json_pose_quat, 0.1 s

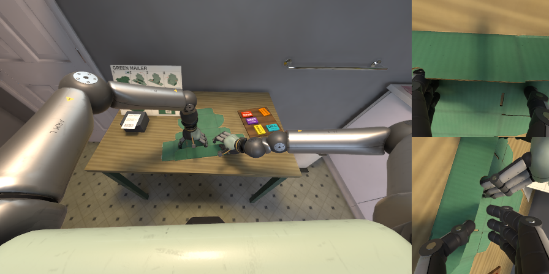R 522 -87 870, 57 45 -69, 56 40 72, 17, tips 0 -17 144, 23 18 147, 0 18 147, -23 18 147. L 548 54 817, 0 -2 -100, -7 100 -2, 126, tips 0 76 143, 23 -71 147, 0 -71 147, -23 -71 147. Base. Camera 125 -2 1459, 60 -2 -80, -3 -100 0
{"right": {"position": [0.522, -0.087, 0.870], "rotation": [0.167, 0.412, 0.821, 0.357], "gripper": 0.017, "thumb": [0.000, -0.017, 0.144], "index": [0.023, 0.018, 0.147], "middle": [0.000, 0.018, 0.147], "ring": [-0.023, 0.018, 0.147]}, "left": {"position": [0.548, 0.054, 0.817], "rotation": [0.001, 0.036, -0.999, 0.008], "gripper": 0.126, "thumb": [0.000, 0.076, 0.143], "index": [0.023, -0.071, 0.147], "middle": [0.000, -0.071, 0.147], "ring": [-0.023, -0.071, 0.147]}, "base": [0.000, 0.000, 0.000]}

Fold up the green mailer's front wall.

{"right": {"position": [0.495, -0.097, 0.869], "rotation": [0.165, 0.372, 0.823, 0.396], "gripper": 0.023, "thumb": [0.000, -0.022, 0.146]}, "left": {"position": [0.544, 0.054, 0.801], "rotation": [0.006, 0.035, -0.999, 0.000], "gripper": 0.114, "thumb": [0.000, 0.069, 0.146], "index": [0.023, -0.068, 0.148], "middle": [0.000, -0.069, 0.148], "ring": [-0.023, -0.069, 0.147]}}
